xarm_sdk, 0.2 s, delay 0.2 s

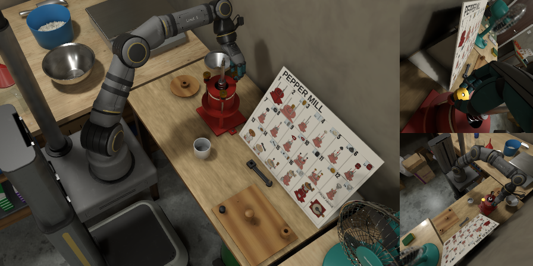R 547 8 199, 0 0 -100, -8 -100 0, 17, tips 10 24 104, 18 54 105, 4 54 105. Base. Camera -64 -731 1183, 31 49 -81, 85 -53 0
arm.set_servo_cartesian([546.5, 8.5, 198.9, 179.8, -0.1, -4.9])
arm.set_gripper_position(183)
arm.move_thumb(10.3, 23.9, 103.9)
arm.move_index(17.8, 54.0, 105.0)
arm.move_middle(3.9, 53.7, 105.0)
base.move(0.0, 0.0, 0.0)

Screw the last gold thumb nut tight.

arm.set_servo_cartesian([546.7, 8.1, 199.2, 180.0, -0.3, -24.0])
arm.set_gripper_position(25)
arm.move_thumb(17.3, 41.9, 98.9)
arm.move_index(16.9, 43.5, 101.5)
arm.move_middle(4.2, 47.7, 102.9)
base.move(0.2, 0.1, 0.0)
